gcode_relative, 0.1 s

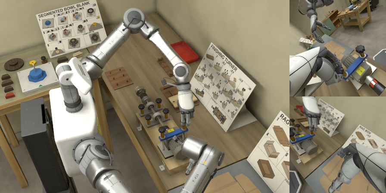R 478 -265 247, -22 12 -97, 89 43 -15, 104, tips 9 -10 133, 25 112 135, 6 113 135, -11 113 131. L 519 15 213, -1 0 -100, 12 99 0, 23, tips 15 -30 134, 26 -69 135, 7 -69 135, -11 -46 60. Base. Camera 127 -1173 1492, 14 73 -66, 96 -26 -9

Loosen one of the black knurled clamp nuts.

T2 G91 G1 X0.0 Y0.0 Z0.0 A0.2 B-0.1 C0.9 S8.1
T2 M100 (thumb) -1.8 8.8 2.9
T2 M100 (index) 0.6 -4.1 1.0
T2 M100 (middle) 0.3 -3.1 0.5
